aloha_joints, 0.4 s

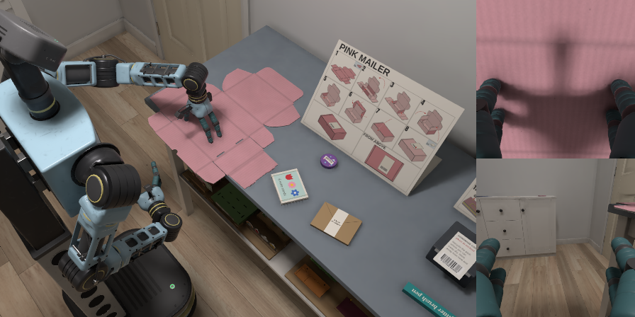R joints -38 -2 -8 102 90 -77 -27, 205 35 763, 12 99 0, 99 -12 0, 112, tips 19 -66 131, 19 66 131, -19 66 131, -19 -66 131. L joints 53 13 -63 83 52 -100 -31, 477 31 815, 0 0 -100, -2 100 0, 112, tips 19 65 131, 19 -66 132, -19 -67 131, -19 67 131. Torso joints 666. Base. Camera -56 -857 1981, 36 48 -80, 76 -65 -4
[0.931, 0.234, -1.101, 1.451, 0.910, -1.738, -0.544, 1.00, 0.019, 0.065, 0.131, 0.019, -0.066, 0.132, -0.019, -0.067, 0.131, -0.019, 0.067, 0.131, -0.671, -0.037, -0.132, 1.775, 1.563, -1.345, -0.472, 1.00, 0.019, -0.066, 0.131, 0.019, 0.066, 0.131, -0.019, 0.066, 0.131, -0.019, -0.066, 0.131, 0.666, 0.000, 0.000, 0.000]

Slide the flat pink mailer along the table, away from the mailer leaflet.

[0.956, 0.225, -1.089, 1.429, 0.923, -1.754, -0.557, 0.95, 0.018, 0.062, 0.132, 0.019, -0.060, 0.133, -0.019, -0.064, 0.131, -0.019, 0.065, 0.132, -0.673, -0.037, -0.132, 1.777, 1.562, -1.342, -0.472, 1.00, 0.019, -0.066, 0.131, 0.019, 0.066, 0.131, -0.019, 0.066, 0.131, -0.019, -0.066, 0.131, 0.665, 0.000, 0.000, 0.000]
